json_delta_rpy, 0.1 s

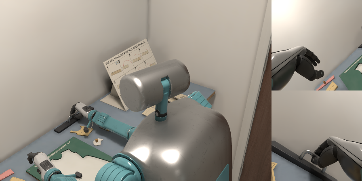R 774 -224 38, 77 2 -64, 64 -12 76, 0, tips 15 38 123, 20 48 123, 5 47 124. L 522 202 140, 74 -8 -67, -66 8 -74, 27, tips 15 -26 124, 21 -68 125, 4 -67 125. Base. Camera -353 732 1056, 51 -69 -52, -80 -60 0

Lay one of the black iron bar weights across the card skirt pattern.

{"right": {"position": {"x": 0.0, "y": -0.4, "z": 9.1}, "grip": 0.01, "thumb": {"thumb_x": 1.9, "thumb_y": 12.8, "thumb_z": -6.3}, "index": {"index_x": -0.6, "index_y": -8.2, "index_z": -4.2}, "middle": {"middle_x": -0.2, "middle_y": -4.5, "middle_z": -2.4}}}
